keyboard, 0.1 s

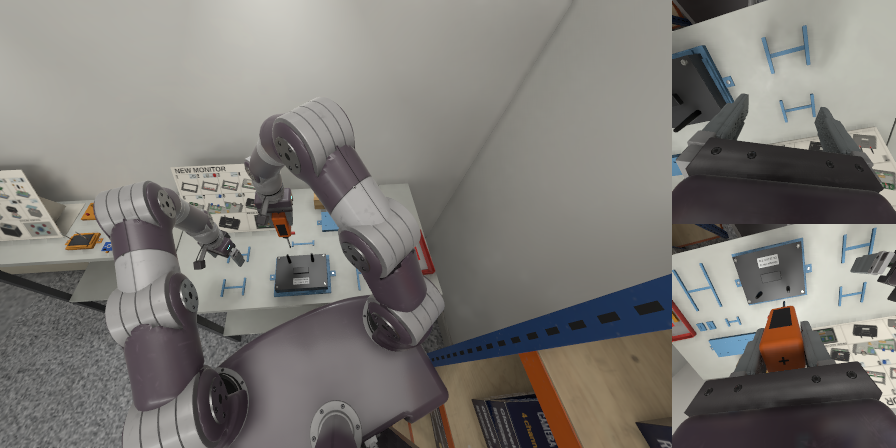R -168 620 419, 1 100 0, -100 1 -8, 46. L -383 787 373, 0 100 0, -94 0 34, 94. Base. Camera 933, 0 84 55, 100 0 0

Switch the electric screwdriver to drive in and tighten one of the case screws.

R> a4 f4 x10
